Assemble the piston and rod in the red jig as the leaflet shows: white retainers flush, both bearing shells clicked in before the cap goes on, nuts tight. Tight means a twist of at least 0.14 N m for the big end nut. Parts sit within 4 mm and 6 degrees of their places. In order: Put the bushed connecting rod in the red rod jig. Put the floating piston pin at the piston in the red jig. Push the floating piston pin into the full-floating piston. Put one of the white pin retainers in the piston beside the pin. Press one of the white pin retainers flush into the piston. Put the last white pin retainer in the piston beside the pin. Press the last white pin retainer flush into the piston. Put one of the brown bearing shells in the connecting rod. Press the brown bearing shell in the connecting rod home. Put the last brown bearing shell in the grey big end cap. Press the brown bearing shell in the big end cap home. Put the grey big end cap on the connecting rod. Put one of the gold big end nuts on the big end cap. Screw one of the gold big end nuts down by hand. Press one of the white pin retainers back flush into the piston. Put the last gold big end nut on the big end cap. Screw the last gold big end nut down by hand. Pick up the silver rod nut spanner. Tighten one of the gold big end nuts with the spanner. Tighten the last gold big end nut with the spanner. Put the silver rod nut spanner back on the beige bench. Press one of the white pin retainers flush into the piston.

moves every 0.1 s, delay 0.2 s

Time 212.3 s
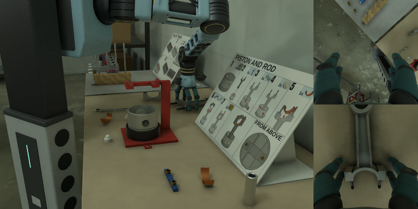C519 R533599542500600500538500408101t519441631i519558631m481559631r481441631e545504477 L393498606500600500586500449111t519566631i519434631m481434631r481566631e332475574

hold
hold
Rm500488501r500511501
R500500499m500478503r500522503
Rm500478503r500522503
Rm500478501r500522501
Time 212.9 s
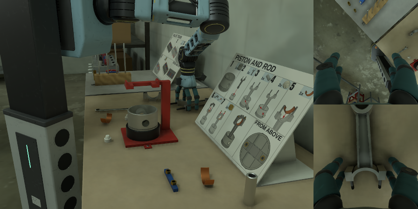C519 R533599542500600500538500408101t519441631i519558631m481552632r481447632e545504478 L393498606500600500586500449111t519566631i519434631m481434631r481566631e332475574

Rm500478501r500522501
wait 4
R501491499499500502500
R502481500498500505500
R503465501497501509500
R504451501496500512500
R506440502494500515500e502482496
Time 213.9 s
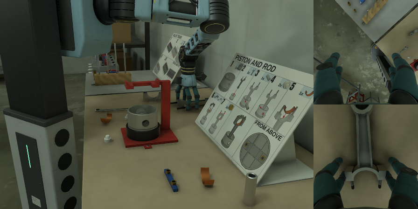C519 R533597542498600499538500408101t519441631i519558631m481551632r481448632e545504477 L393498606500600500586500449111t519566631i519434631m481434631r481566631e332475574

R508435502493500518500e501483500
R510433504492500521500e500483507
R513432505491500523500
R514431506492502523500
R512429505492505522500
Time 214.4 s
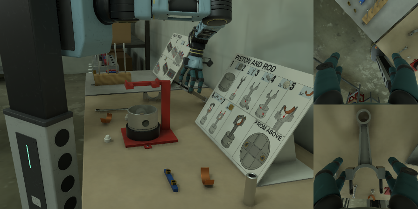C519 R536577543479597491538500407102t519441631i519559631m481551632r481448632e546498475 L393498606500600500586500449111t519566631i519434631m481434631r481566631e332475574

R506426502495511517500
R500423498497516511500
R495420494499521505500
R491420492499523502500
R489420491499524501500e500478476
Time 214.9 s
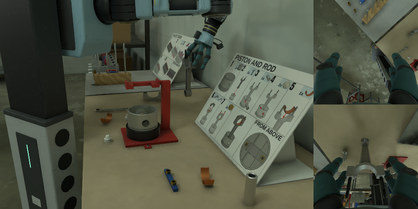C519 R539550545454588487529500404102t519441631i519559631m481551632r481448632e546493477 L393498606500600500586500449111t519566631i519434631m481434631r481566631e332475574

R488421492499525501500e498478477
R488421492500525502500e497478479
R488423492500525502500
R490432492500521502500
R491445493500517501500
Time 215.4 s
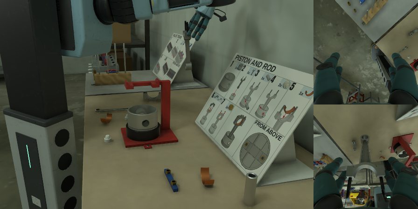C519 R536521542452587502497500400102t519441631i519559631m481551632r481448632e546485467 L393498606500600500586500449111t519566631i519434631m481434631r481566631e332475574

R494464495
hold
R498492499500502501500
hold
R499498499
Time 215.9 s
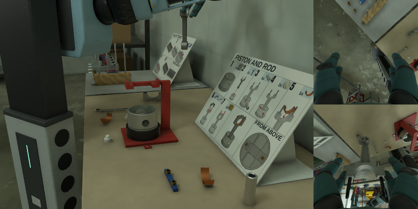C519 R533501540452587512476500403102t519441631i519559631m481551632r481448632e545480463 L393498606500600500586500449111t519566631i519434631m481434631r481566631e332475574

hold
hold
hold
R499498498
R498498498
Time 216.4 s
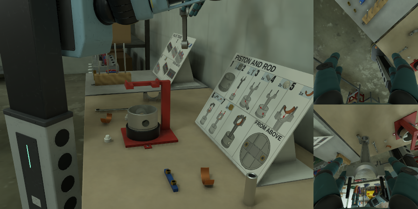C519 R533501541452587512475500403102t519441631i519559631m481551632r481448632e545480463 L393498606500600500586500449111t519566631i519434631m481434631r481566631e332475574

hold
hold
hold
hold
B497500497
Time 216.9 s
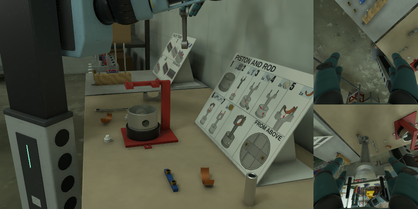C519 R532501540452587512475500403102t519441631i519559631m481551632r481448632e545480463 L393498606500600500586500449111t519566631i519434631m481434631r481566631e332475574

B489501489
B476502476
B463503462
B452505450
B443506441
